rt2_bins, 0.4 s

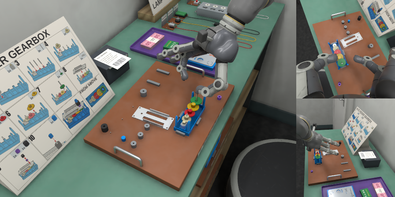R 385 388 134, 20 55 -81, 97 -25 8, 43, tips 0 -34 158, 30 125 157, 0 33 160, -30 125 157. Camera 82 857 624, 51 -50 -70, -73 -68 -5

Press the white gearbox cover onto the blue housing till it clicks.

0 136 136 124 115 133 104 174 128 128 128 128 128 128 128 128 128 128 128 128
